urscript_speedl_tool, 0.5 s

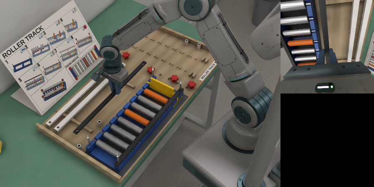R -137 1150 1018, 1 100 0, -81 0 59, 15. Base. Camera 2088, -3 76 65, 100 4 0

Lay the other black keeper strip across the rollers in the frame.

speedl(in_tool([0.001, -0.082, -0.025, 0.01, 0.00, 0.00]), a=5)
rq_move(255)
set_base([0.000, 0.000, 0.000])
